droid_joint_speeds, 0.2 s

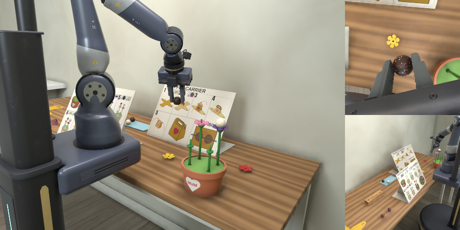R joints 39 1 123 27 48 102, 324 -116 277, 35 15 -92, 38 -92 0, 30. Torso joints 575. Base. Camera -422 -689 475, 75 60 -27, 63 -78 2

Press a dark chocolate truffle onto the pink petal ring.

[0.90, 0.12, -0.08, 0.08, 0.18, -0.64, 0.81, 0.000, 0.000, 0.000, 0.00]
